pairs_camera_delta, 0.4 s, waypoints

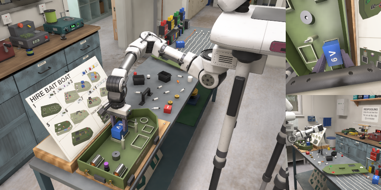R -106 143 1081, 2 84 55, -89 -23 39, 47. Base. Camera 790, -2 -84 -55

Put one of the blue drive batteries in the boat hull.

position x=+0 y=+4 z=+4 rotation rx=-0.1 ry=+0.1 rz=+0.2 grip=-10 | base forward=+0 left=+0 turn_left=+0.0
